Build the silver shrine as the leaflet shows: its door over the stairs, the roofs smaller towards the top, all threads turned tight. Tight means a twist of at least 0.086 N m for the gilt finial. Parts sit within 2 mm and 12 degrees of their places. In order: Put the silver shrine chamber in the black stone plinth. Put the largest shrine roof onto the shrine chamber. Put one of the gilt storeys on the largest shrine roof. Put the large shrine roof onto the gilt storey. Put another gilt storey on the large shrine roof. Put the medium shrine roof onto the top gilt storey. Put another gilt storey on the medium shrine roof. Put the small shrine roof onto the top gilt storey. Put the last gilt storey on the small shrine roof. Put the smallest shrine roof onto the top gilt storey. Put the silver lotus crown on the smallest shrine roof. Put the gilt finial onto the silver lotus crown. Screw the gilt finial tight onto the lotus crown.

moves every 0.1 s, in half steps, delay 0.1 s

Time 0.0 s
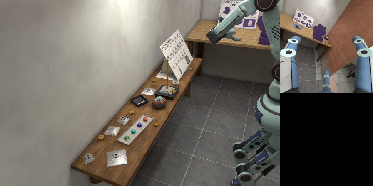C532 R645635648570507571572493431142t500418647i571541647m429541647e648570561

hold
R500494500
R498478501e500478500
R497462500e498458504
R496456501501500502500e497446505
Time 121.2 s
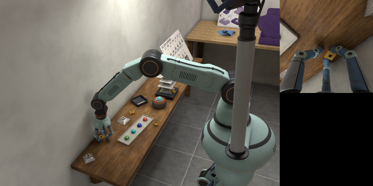C532 R435735507495600503402494519028t500481647i519510648m479512647e505618495

Rt500505500
Rt500505500
Rt500505500i499501500m500501500
Rt500505500
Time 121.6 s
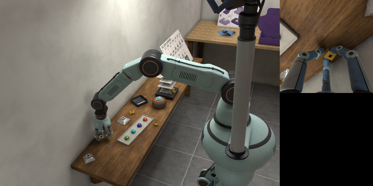C532 R435735507495600503402494519024t500488647i520511647m478512646e505618495

Rt500505500i500501500
Rt500505500
Ri499500500
Rt500502498i495497498m504497498
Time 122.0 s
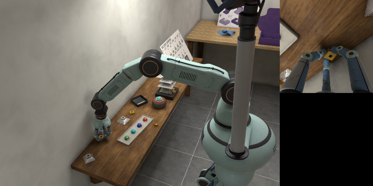C532 R435735507495600503402494519021t500493647i520512647m478513646e505618495

Rt500504496i491495496m509495497
hold
R500492500t500504498i492496497
R500476500
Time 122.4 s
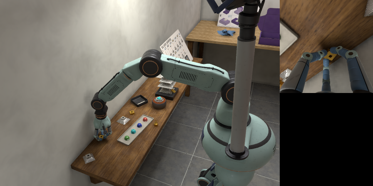C532 R435735507495600503402494519017t500494645i518510646m479511646e506617495

R500462500
R500454500
R500462500
R501484498
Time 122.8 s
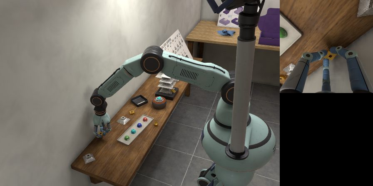C532 R435727507494600503402494519017t500494645i518510646m479511646e508611495

hold
R500500500
hold
hold
R520486524500502500500
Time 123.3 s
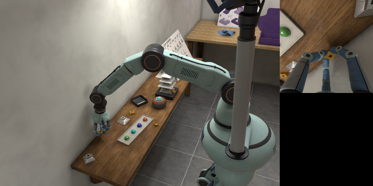C532 R435726506495600503402494519017t500494645i518510646m479511646e508611495

R542470548
R554458564499504502500
R561454572
R565454574500504500500
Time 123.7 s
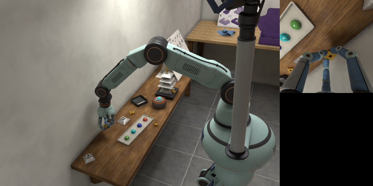C532 R446717520494600503403493521017t500494645i518510646m479511646e515599502

R563454573502504501500
R563454573502504501500
R565454574501504498500
R566454576501506498500
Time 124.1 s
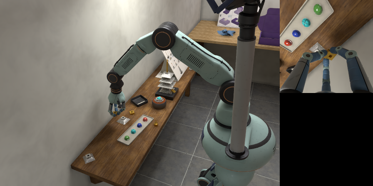C532 R460707536493600503403492524017t500494645i518510646m479511646e525587509

R566452576
R565452574500504500500
R563454573500506500500
R563454573
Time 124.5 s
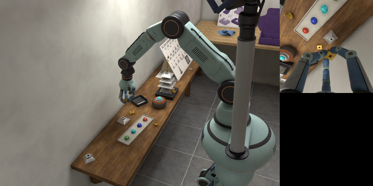C532 R473698550492600504404491527017t500494645i518510646m479511646e537579515

R564454572500504500500
R563454573502504501500
R563454573503504500500
R565454574501504498500
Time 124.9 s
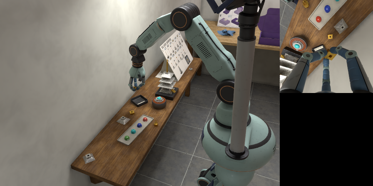C532 R486688566491599504405490530017t500494645i518510646m479511646e547573519

R565454574500506500500
R565454574t500503499m508496497
R565452574500504500500
R565452574500504500500
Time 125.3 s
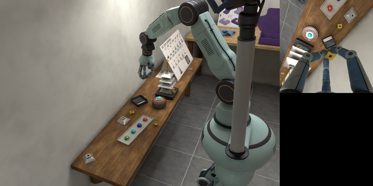C532 R501678583491599504406490533017t500494646i518510646m479511646e555570523

R565452574502504501500
R563454573502506501500
R563454573
R565454574501504498500
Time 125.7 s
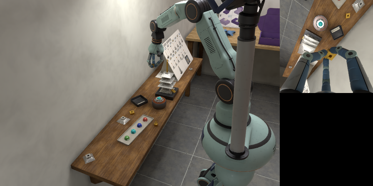C532 R517666601489599505408488537017t500494646i518509646m479511646e562570528

R563456573500504500500
R563460573502504501500
R561470572502504501500
R544502552500504500500
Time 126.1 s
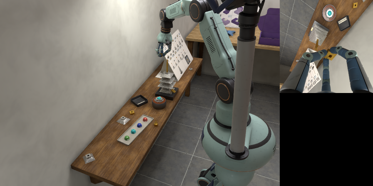C532 R531657617489599506409487540017t500494646i518509646m479511646e568573535

R523530527500504500500
R507526510
hold
R500502500
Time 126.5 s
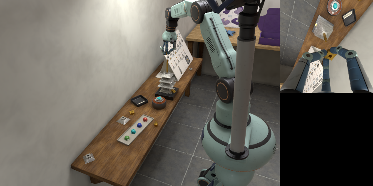C532 R534661621489599506410487541017t500494646i518509646m479511646e568575538

hold
R500500500
hold
hold
hold
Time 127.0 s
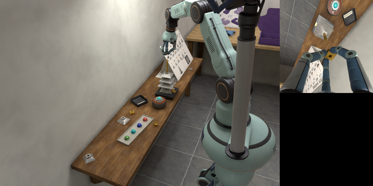C532 R534661621489599506410487541017t500494646i518509646m479511646e568575538

R508506479
R515512459
R514514463500500497500
R508516479
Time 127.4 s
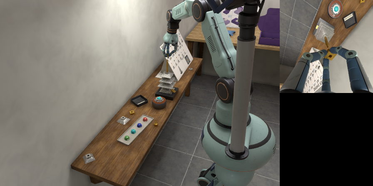C532 R536663615490599506410488541017t500494646i518509646m479511646e569571534

R502518494
R500518500
R500516500
R501514498
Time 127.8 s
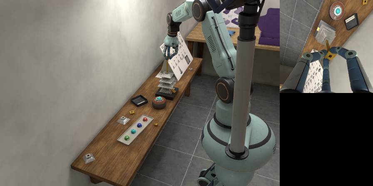C532 R536668614490599506410489541017t500494646i518509646m479511646e569572534

R500510500
hold
hold
hold
R500510500
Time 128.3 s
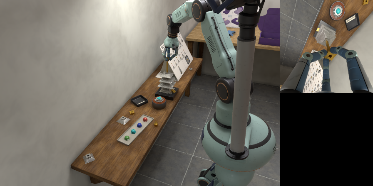C532 R536668614490599505410489541017t500494646i518509646m479511646e569572535

R500520500
R500526500
R500528500
R500538500
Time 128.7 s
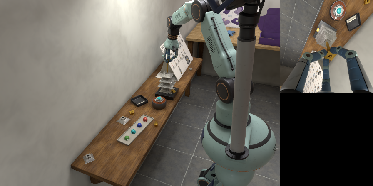C532 R536673614490599505410489541017t500494646i518509646m479511646e568573536

R500552500
R500560500
R500562500
R500552500
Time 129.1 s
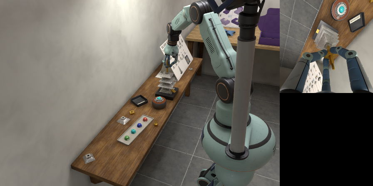C532 R536686614490599505410489541017t500494646i518509646m479511646e567578541

R500538500
R500518500
hold
hold
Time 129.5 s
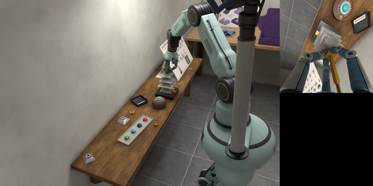C532 R537691614490599506410489541017t500494646i518509646m479511646e566580542

Rt500502499i494497498m506497497
Rt500501499i498499499m502499499
Rt500499500i501501500m499501500
Rt500497500i503502500m497502500
Rt500495500i504503500m496503500
